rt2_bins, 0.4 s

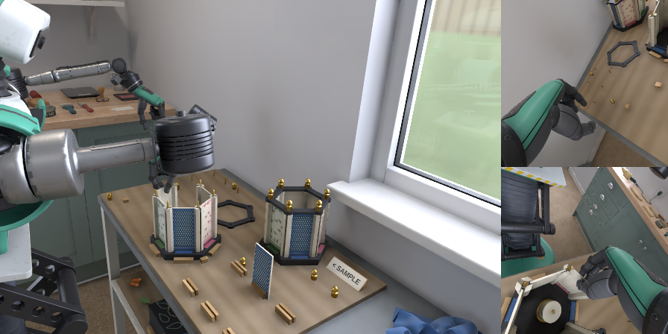R 400 78 166, -1 -6 -100, -73 69 -3, 0, tips 16 40 124, 22 55 123, 4 52 123, -10 40 66, -21 39 59. L 471 423 237, -1 0 -100, -88 48 1, 20, tips 15 -22 124, 15 -72 125, 6 -43 74, -9 -40 66, -22 -39 59. Base. Camera 119 -873 637, 46 80 -38, 87 -48 4

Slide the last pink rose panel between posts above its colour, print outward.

0 128 128 120 128 128 128 254 128 128 128 128 128 128 128 128 128 128 128 128 128 128 128 128 128 128 128 128 128 203 128 128 128 128 128 128 128 128 128 128 128 128 128 128 128 128 128 128
